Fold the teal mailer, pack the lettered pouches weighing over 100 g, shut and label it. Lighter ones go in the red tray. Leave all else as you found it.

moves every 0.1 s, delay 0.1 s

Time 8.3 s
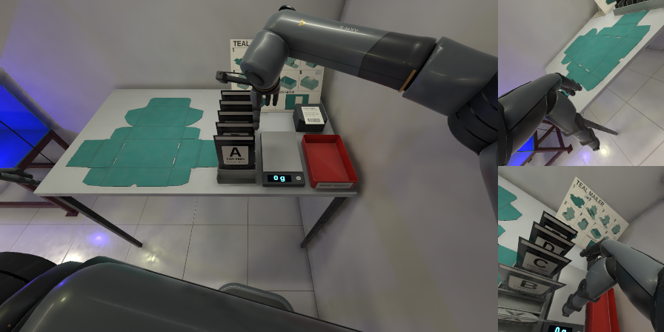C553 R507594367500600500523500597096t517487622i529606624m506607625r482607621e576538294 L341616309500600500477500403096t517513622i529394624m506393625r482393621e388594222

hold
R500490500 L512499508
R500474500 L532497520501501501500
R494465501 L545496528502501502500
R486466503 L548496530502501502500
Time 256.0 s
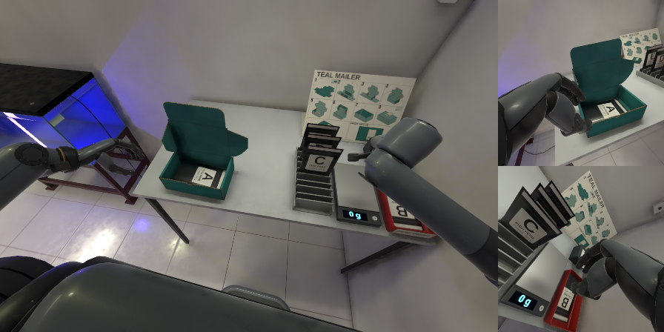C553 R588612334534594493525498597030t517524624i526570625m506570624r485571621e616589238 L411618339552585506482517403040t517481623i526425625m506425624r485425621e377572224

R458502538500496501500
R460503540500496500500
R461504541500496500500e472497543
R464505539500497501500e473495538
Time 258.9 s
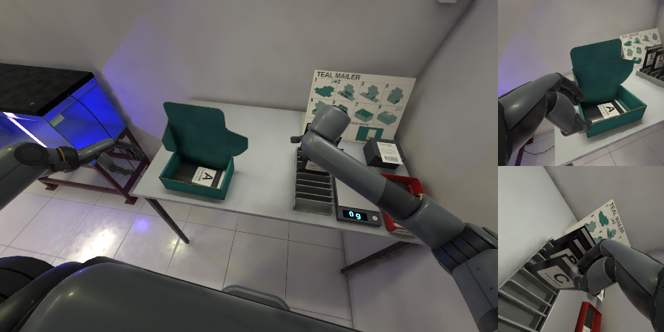C553 R563625359534594494518500598006t517536623i524558624m506558624r487556621e596593267 L411618339552585506482517403040t517481623i526425625m506425624r485425621e377572224

Rt500503500i500496500m500495500
Rt500503500i500496500m500496500
Rt501508497i500496498m500499499r500498499
Rt503522491i499489495m500496497r500496498
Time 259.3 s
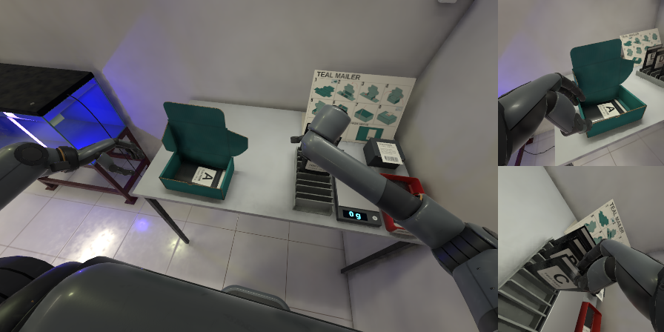C553 R563624359534594494518500598000t517537623i524554625m506553625r487552621e597593267 L411618339552585506482517403040t517481623i526425625m506425624r485425621e377572224

Rt505533482i499482490m500492495r500495498
Rt505533482i498481490m500491495r500495498
Ri498479489m500491495
Rr500495498
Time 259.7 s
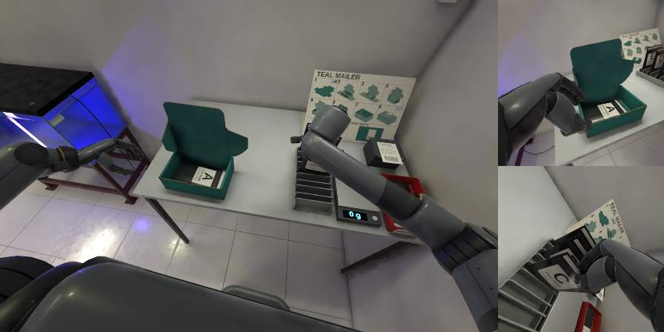C553 R563625359534594494518500598000t517541622i524553624m506552623r487551621e596593267 L411618339552585506482517403040t517481623i526425625m506425624r485425621e377572224

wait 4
R500499499
hold
hold
hold
R499477499
R500456499
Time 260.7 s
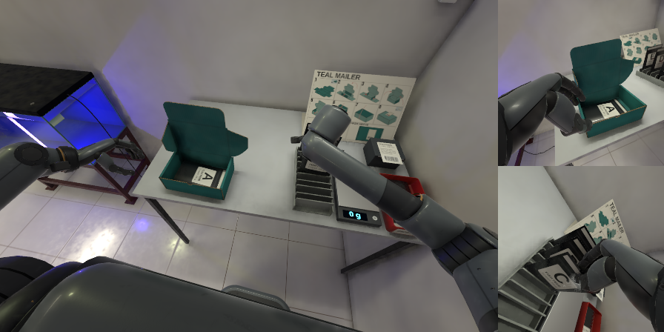C553 R563625359534594494518500598000t517541622i524553624m506552623r487551621e597594267 L411618339552585506482517403040t517481623i526425625m506425624r485425621e377572224

R501454499
R506466497e506487505
R522482493e515491492
R539495489e523496478
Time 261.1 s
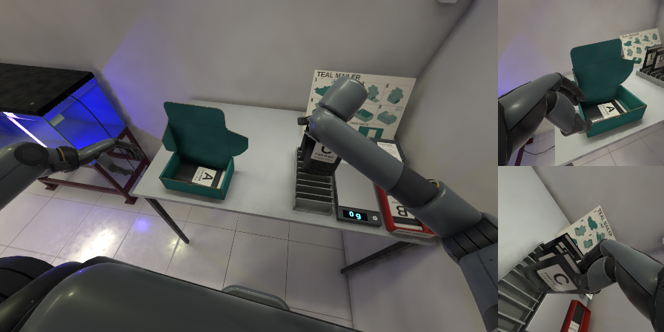C553 R565607358534594494518500598000t517541622i524553624m506552623r487550621e598588270 L412618339552585506482517403040t517481623i526425625m506425624r485425621e377572224

R549502485
R552502484
R551504486
R549507488
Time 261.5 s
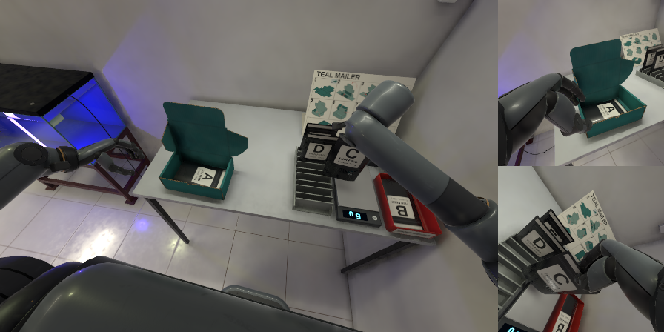C553 R585607352534594494518500598000t517541622i524553624m506552623r487550620e608587258 L411617339552585506482517403040t517481623i526425625m506425624r485425621e377572224

R542518491
R533527493
R519523496
R506513499t503525488i499483492m500494497
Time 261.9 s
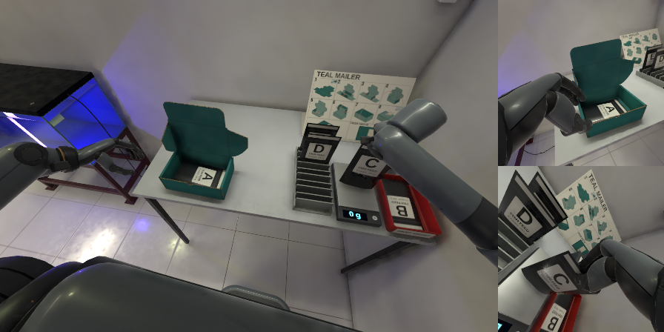C553 R602616348534594493518501598000t517541622i524553624m506552623r487550620e614587246 L411618339552585506482517403040t517481623i526425625m506425624r485425621e377572224

Rt501509497i500494498m500498499r500499499
R498501500t500499500i500501500m500501500r500501500
R499500500500500501500t500499500i500501500m500501500r500502500
Rt500499500i500502500m500502500r500502500
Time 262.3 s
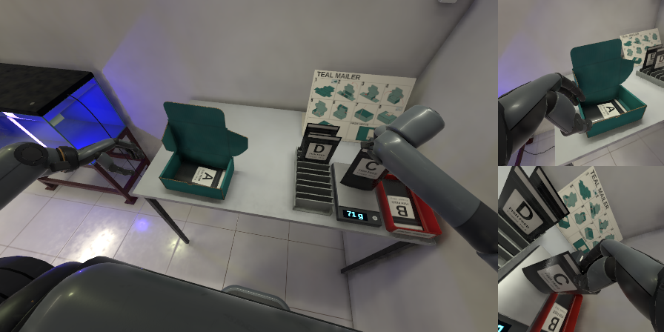C553 R603618348534594494518500598000t517539622i524555624m506553623r487551621e615588244 L411618339552585506482517403040t517481623i526425625m506425624r485425621e377572224

Rt500498500i500502500m500502500r500503500
Rt500494500i501506500m500506500r499507500
Rt500493501i501506500m500507501r499509500
Rm500506501r499508500
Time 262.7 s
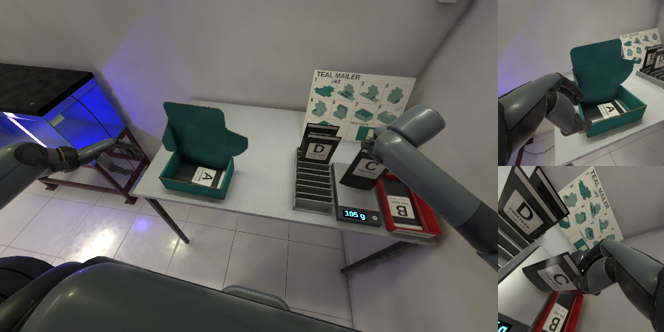C553 R602618348533594494518500598004t517536623i524558624m506556623r487555620e614588244 L411618339552585506482517403040t517481623i526425625m506425624r485425621e377572224

Rm500504501
Ri500501500
hold
Rt500499500
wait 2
Rt500505500i500496500m500495500r500496500
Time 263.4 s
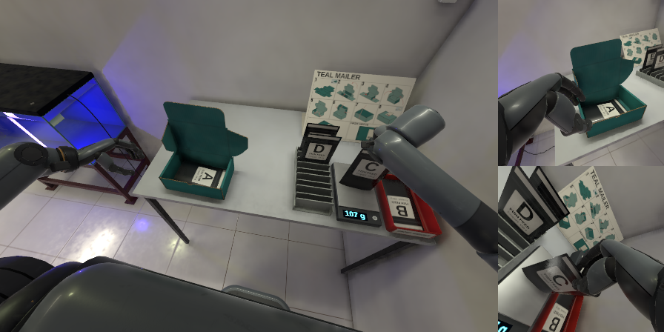C553 R602618348533594494518500598016t517531623i525563624m506563625r486563620e614588244 L411618339552585506482517403040t517481623i526425625m506425624r485425621e377572224

Rt500505500
Ri500496500m500495500r500496500
Rt500504500i500495500m500495500r500496500
Rt500504500i500495500m500495500r500496500
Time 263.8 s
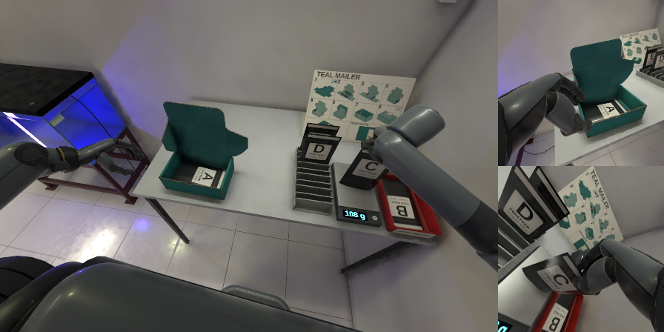C553 R602618348533594494518500598006t517535623i525559625m506558625r486559621e614588244 L411618339552585506482517403040t517481623i526425625m506425624r485425621e377572224

Rt500504500i500495500m500494500r500496500
Rt500504500i500495500r500496500
Rt500506498i500496499m500498499r501494500
Rt502521491i499489495m500495497r501494500
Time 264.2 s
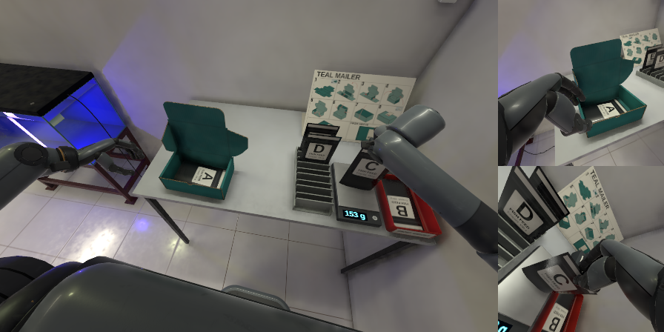C553 R602618348533594494518500598000t517538624i524554625m506552625r487553621e614588245 L411618339552585506482517403040t517481623i526425625m506425624r485425621e377572224

Rt505533482i499482490m500491494
R500491499502500500500t506536480i498480489m500490494r500495497
R500475497504499500500i498478489m500489494r501493497e506490496
R499471485508498499500r500494497
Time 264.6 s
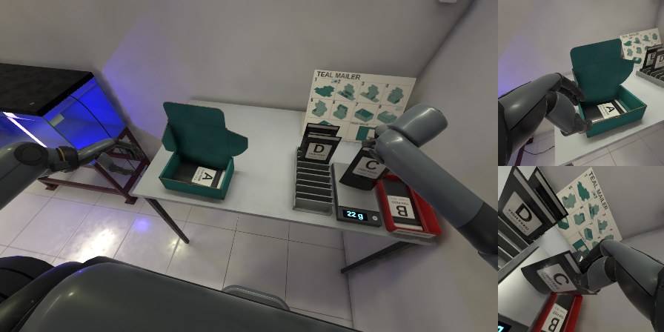C553 R602615348533594495518499598000t517541623i524554624m506552624r487550621e614588244 L411618339552585505482517403040t517481623i526425625m506425624r485425621e377572224

R498480466514497499500r500495498
R497491458516495500500i498477488
R498492464515493501500
R497489479511489503500
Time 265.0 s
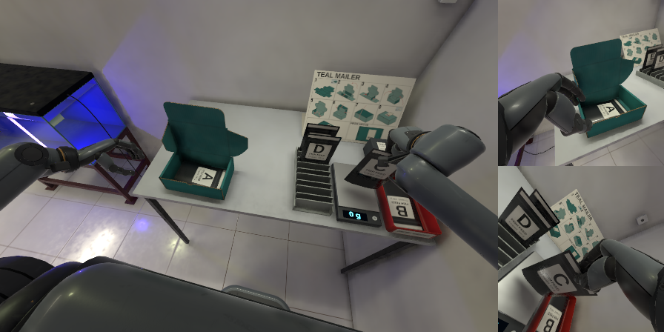C553 R601608336534593516511479597000t517541623i524554625m506552624r487549621e619585227 L411618339552585506482517403040t517481623i526425625m506425624r485425621e377572225

R493485493505485506500
R488479502501483507500
R484474504501483507500
R479471504501482508500
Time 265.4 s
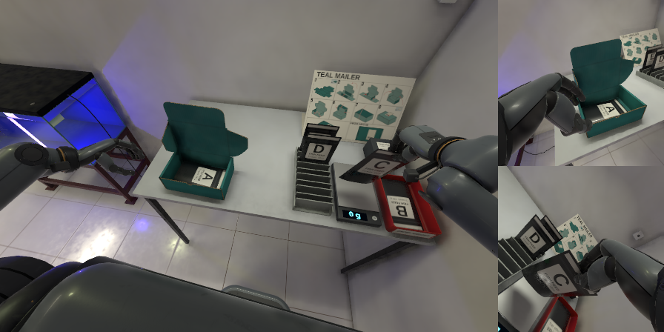C553 R597600333521593529492472596000t517541623i524554625m506552624r487549621e621579213 L411618339552585506482517403040t517481623i526425625m506425624r485425621e377572224

R475470505500482508500
R471470507500482507500
R468471508501482507500
R466474508501482508500
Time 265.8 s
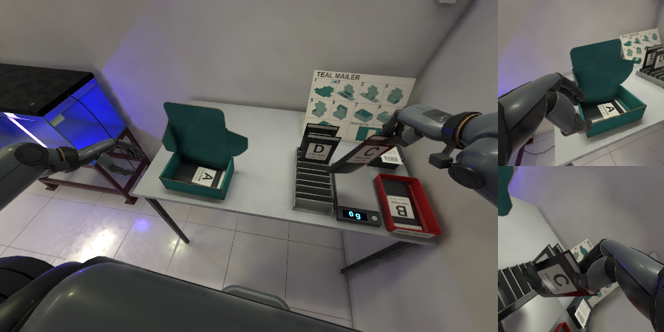C553 R585588336503594533469470590000t517541623i524554625m506551624r487549621e624570216 L411618339552585506482517403040t517481623i526425625m506425624r485425621e377572225

R464477508500482508500
R463482508500483508500
R463489508500484508500
R460496508499489509500
